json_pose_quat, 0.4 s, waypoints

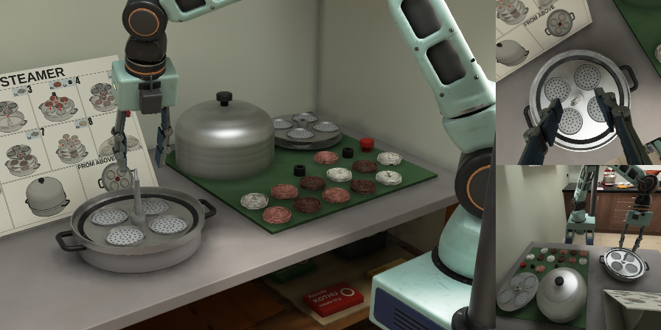R 509 322 170, 31 -6 -95, -25 -97 -2, 55. Base. Camera -507 824 636, 75 -54 -40, -58 -81 0
{"arm": {"position": [0.509, 0.322, 0.170], "rotation": [0.011, 0.979, -0.126, 0.158], "gripper": 0.055}, "base": [0.000, 0.000, 0.000]}

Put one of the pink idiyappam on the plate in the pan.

{"arm": {"position": [0.483, 0.238, 0.171], "rotation": [0.008, 0.973, -0.204, 0.110], "gripper": 0.072}}
